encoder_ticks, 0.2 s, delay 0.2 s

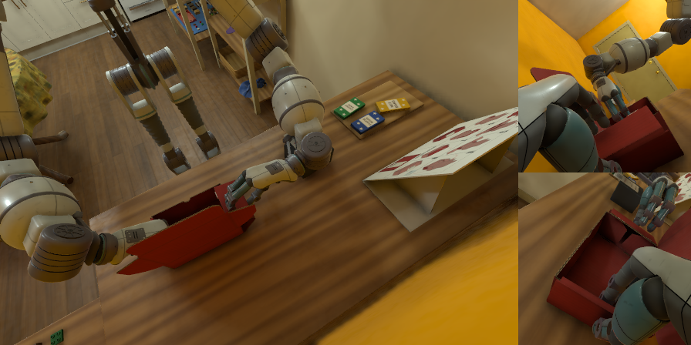R joints 37 30 -29 87 67 -84 -62, 635 -180 48, -1 -8 -100, 6 100 -8, 5, tips 22 42 153, 30 67 154, 6 67 154. L joints 38 28 -33 69 121 -72 -94, 655 70 83, 1 -71 -71, 0 71 -71, 53, tips 21 -21 153, 30 -95 154, 6 -95 155. Torso joints 560. Base. Camera 952 35 688, -49 18 -85, 50 86 -11
2468,2385,1723,3039,2812,1089,1343,5,22,42,153,30,67,154,6,67,154,2482,2361,1670,2837,3422,1230,983,53,21,-21,153,30,-95,154,6,-95,155,560,0,0,2048

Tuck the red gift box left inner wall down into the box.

2468,2386,1722,3039,2811,1089,1344,0,23,52,150,30,61,152,6,63,152,2487,2350,1659,2870,3396,1261,1021,48,21,-25,153,30,-93,154,6,-93,155,560,0,0,2048
